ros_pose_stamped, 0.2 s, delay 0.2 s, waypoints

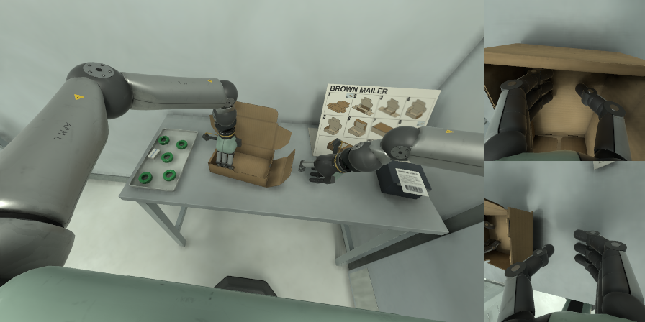R 548 -188 66, 38 33 -86, -5 -92 -38, 31, tips 0 -26 145, 23 24 146, 0 24 147, -23 24 147. L 602 116 21, -1 -1 -100, 98 -19 -1, 35, tips 0 27 145, 23 -26 147, 0 -26 147, -23 -26 147. Base. Camera 126 7 619, 62 7 -78, 12 -99 0
right_pose: {position: {x: 0.5476, y: -0.1882, z: 0.0656}, orientation: {x: -0.962, y: 0.061, z: -0.188, w: 0.186}}
right_gripper: {position: 0.0315}
right_thumb: {thumb_x: 0.0000, thumb_y: -0.0256, thumb_z: 0.1450}
right_index: {index_x: 0.0230, index_y: 0.0235, index_z: 0.1462}
right_middle: {middle_x: 0.0000, middle_y: 0.0235, middle_z: 0.1467}
right_ring: {ring_x: -0.0230, ring_y: 0.0240, ring_z: 0.1465}
left_pose: {position: {x: 0.6022, y: 0.1155, z: 0.0206}, orientation: {x: 0.773, y: 0.635, z: -0.009, w: 0.002}}
left_gripper: {position: 0.0354}
left_thumb: {thumb_x: 0.0000, thumb_y: 0.0273, thumb_z: 0.1447}
left_index: {index_x: 0.0230, index_y: -0.0262, index_z: 0.1466}
left_middle: {middle_x: 0.0000, middle_y: -0.0258, middle_z: 0.1467}
left_ring: {ring_x: -0.0230, ring_y: -0.0261, ring_z: 0.1466}
base: {forward: 0.0000, left: 0.0000, turn_left: 0.000}

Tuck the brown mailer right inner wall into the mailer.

right_pose: {position: {x: 0.5528, y: -0.1473, z: 0.0756}, orientation: {x: -0.957, y: 0.056, z: -0.191, w: 0.212}}
right_gripper: {position: 0.0318}
right_thumb: {thumb_x: 0.0000, thumb_y: -0.0260, thumb_z: 0.1449}
right_index: {index_x: 0.0230, index_y: 0.0233, index_z: 0.1462}
right_middle: {middle_x: 0.0000, middle_y: 0.0235, middle_z: 0.1466}
right_ring: {ring_x: -0.0230, ring_y: 0.0250, ring_z: 0.1453}
left_pose: {position: {x: 0.6003, y: 0.1133, z: 0.0046}, orientation: {x: 0.775, y: 0.632, z: -0.014, w: 0.015}}
left_gripper: {position: 0.0418}
left_thumb: {thumb_x: 0.0000, thumb_y: 0.0326, thumb_z: 0.1466}
left_index: {index_x: 0.0230, index_y: -0.0399, index_z: 0.1504}
left_middle: {middle_x: 0.0000, middle_y: -0.0264, middle_z: 0.1467}
left_ring: {ring_x: -0.0230, ring_y: -0.0250, ring_z: 0.1466}
base: {forward: 0.0000, left: 0.0002, turn_left: 0.000}
